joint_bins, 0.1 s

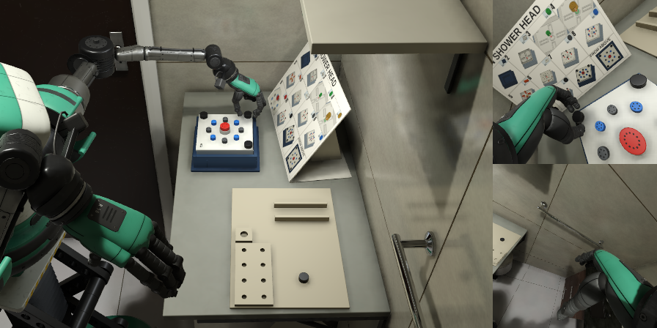R joints 129 49 -61 85 -95 116 -147, 439 -271 547, 0 0 -100, 100 0 0, 96, tips 15 -12 123, 21 106 124, 4 106 125, -13 107 122, -28 104 102. L joints 103 100 -105 80 95 -47 -9, 419 657 95, -2 0 -100, -97 -22 2, 33, tips 15 -23 124, 24 -71 125, 6 -71 125, -10 -42 58, -22 -40 53. Torso joints 267. Base. Camera 665 -671 1154, -13 71 -69, 98 19 1

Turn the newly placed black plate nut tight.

128 128 128 128 128 128 128 255 128 128 128 128 128 128 128 128 128 128 128 128 128 128 128 123 127 132 137 97 120 183 88 128 128 128 129 129 128 128 128 128 128 127 127 128 128 128 128 128 128 128
